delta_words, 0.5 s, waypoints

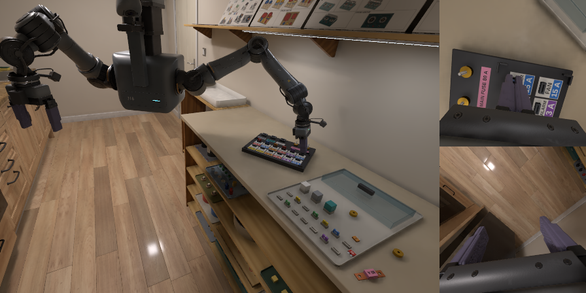R -536 292 635, 0 100 0, 99 0 -13, 94. L 439 514 960, 20 97 -13, -55 0 -83, 4. Base. Camera 572, 2 47 88, 100 -5 0

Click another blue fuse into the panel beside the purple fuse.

R right 0 L left 1 down 9 close 4
